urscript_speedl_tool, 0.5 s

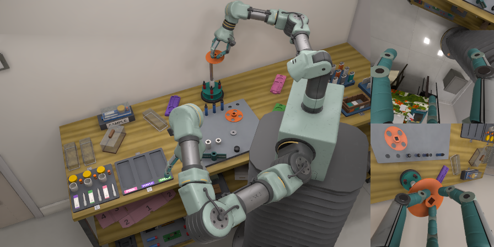R 59 1108 1489, -41 90 -17, -90 -37 22, 28, tips 0 -13 147, 19 11 146, -27 16 146. L -57 966 700, 0 100 0, 36 0 93, 142, tips 0 82 147, 71 -41 147, -71 -41 147. Base. Camera 1429, -6 73 68, 100 8 0

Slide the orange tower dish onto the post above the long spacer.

speedl(in_tool([-0.074, 0.040, 0.027, -0.17, 0.04, 0.39]), a=5) # right
rq_move(231) # right
set_thumb([0.000, 0.000, 0.000]) # right
set_index([0.000, 0.000, 0.000]) # right
set_middle([0.000, 0.000, 0.000]) # right
speedl(in_tool([0.000, 0.001, 0.000, 0.00, 0.00, 0.00]), a=5) # left
rq_move(0) # left
set_thumb([0.000, 0.000, 0.000]) # left
set_index([0.000, 0.000, 0.000]) # left
set_middle([0.000, 0.000, 0.000]) # left
set_base([0.000, 0.000, 0.000])
